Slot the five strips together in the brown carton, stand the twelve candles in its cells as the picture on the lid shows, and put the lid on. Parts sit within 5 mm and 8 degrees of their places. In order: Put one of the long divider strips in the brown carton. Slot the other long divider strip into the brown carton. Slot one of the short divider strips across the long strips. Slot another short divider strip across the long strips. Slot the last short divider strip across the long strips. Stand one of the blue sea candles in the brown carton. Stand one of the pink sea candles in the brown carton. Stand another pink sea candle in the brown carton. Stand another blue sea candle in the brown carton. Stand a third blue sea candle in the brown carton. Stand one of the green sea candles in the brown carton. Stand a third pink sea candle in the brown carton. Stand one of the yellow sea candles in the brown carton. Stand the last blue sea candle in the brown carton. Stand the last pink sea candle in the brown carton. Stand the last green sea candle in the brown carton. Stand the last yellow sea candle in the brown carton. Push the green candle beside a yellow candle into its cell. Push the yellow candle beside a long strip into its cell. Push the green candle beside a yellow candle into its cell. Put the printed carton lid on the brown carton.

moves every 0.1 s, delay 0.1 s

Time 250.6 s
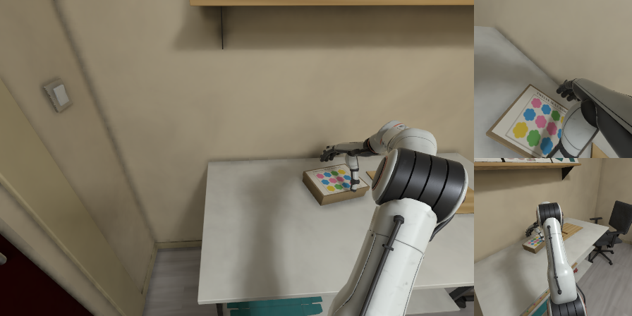C538 R612650422496600497473502596136t523467664i530667664m506667666r482666661l460663634e573561309

R505460479i500499501
R508466470
R509473466
R507480472
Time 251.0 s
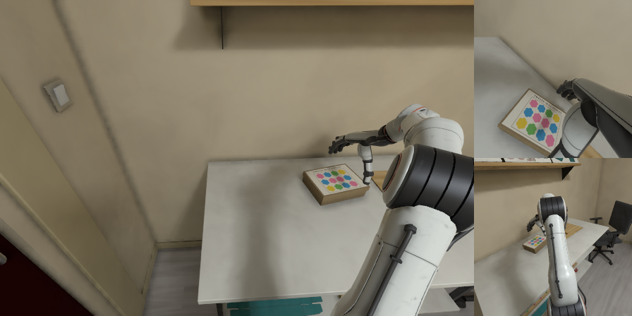C538 R615635410496600498474501596136t521467664i530666665m505667666r482668661l460664633e570553300

R504485482
R501491491
hold
hold
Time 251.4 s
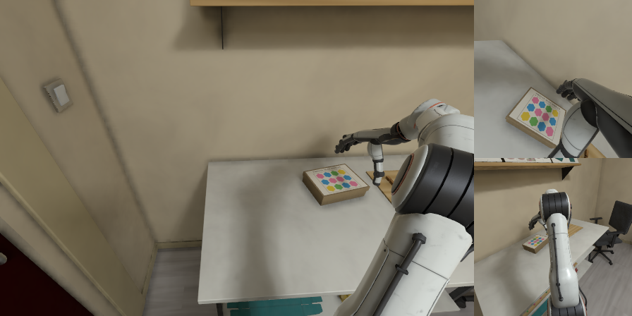C538 R616631406496600497473501596136t521467664i530666665m505667666r482668661l460664633e569551297

hold
hold
hold
hold
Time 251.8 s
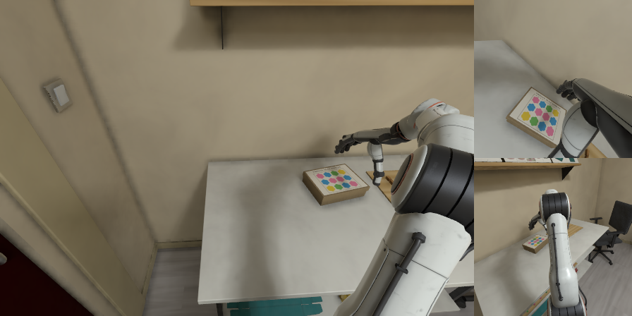C538 R616631406496600497473502596136t521467664i530666665m505667666r482668661l460664633e569552297

hold
hold
hold
hold
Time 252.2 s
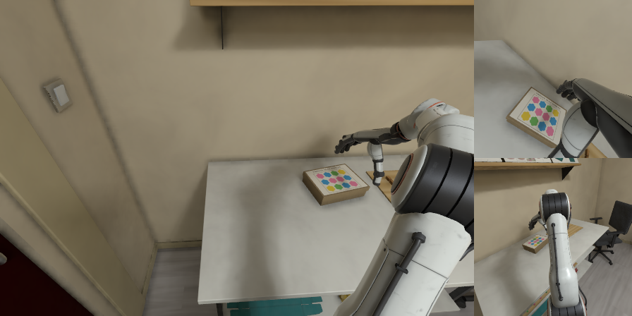C538 R616631406496600497473502596136t521467664i530666665m505667666r482668661l460664633e569552297

hold
hold
hold
hold
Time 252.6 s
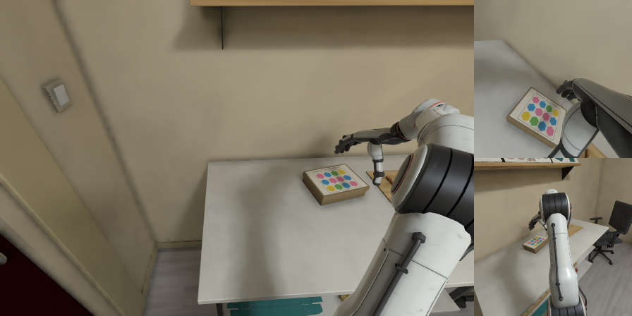C538 R616631406496600497473502596136t521467664i530666665m505667666r482668661l460664633e569552297

done
